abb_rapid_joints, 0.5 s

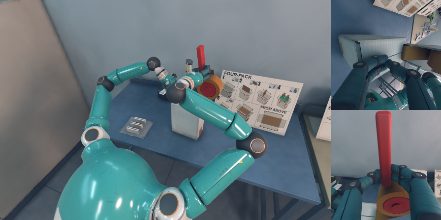R joints 138 54 -48 117 -139 99 -33, 548 -35 1271, 98 16 -8, 18 -96 21, 16, tips 0 -17 146, 12 16 146, -12 16 146. L joints 134 74 -70 95 -50 68 -26, 534 59 1081, 12 -69 -71, 11 -71 70, 0, tips 0 6 144, 12 -3 145, -12 -3 146. Torso joints 323. Base. Camera -61 -374 1624, 56 53 -64, 65 -76 -5
T_ROB_R: MoveAbsJ [138.2,54.3,-47.7,116.7,-139.0,98.5,-33.4], vmax, fine, tool0;
T_ROB_R: g_MoveTo 16.0;
T_ROB_R: Set_thumb [0.0,-17.0,145.5];
T_ROB_R: Set_index [11.5,16.3,146.1];
T_ROB_R: Set_middle [-11.5,15.8,145.7];
T_ROB_L: MoveAbsJ [134.2,74.4,-69.8,95.0,-50.0,68.3,-26.1], vmax, fine, tool0;
T_ROB_L: g_MoveTo 0.0;
T_ROB_L: Set_thumb [0.0,5.9,144.4];
T_ROB_L: Set_index [11.5,-3.2,145.3];
T_ROB_L: Set_middle [-11.5,-3.1,145.6];
Set_torso [322.6];
Set_base [0.0,0.0,0.0];

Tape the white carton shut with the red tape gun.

T_ROB_R: MoveAbsJ [139.3,51.4,-49.2,115.7,-140.3,99.8,-32.5], vmax, fine, tool0;
T_ROB_R: g_MoveTo 0.9;
T_ROB_R: Set_thumb [0.0,5.0,134.6];
T_ROB_R: Set_index [11.5,-0.7,139.0];
T_ROB_R: Set_middle [-11.5,-2.6,137.7];
T_ROB_L: MoveAbsJ [133.4,74.7,-69.9,95.5,-50.2,67.6,-26.4], vmax, fine, tool0;
T_ROB_L: Set_thumb [0.0,3.7,143.5];
T_ROB_L: Set_index [11.5,-4.0,145.8];
T_ROB_L: Set_middle [-11.5,-3.5,145.3];
Set_base [0.1,0.0,0.0];
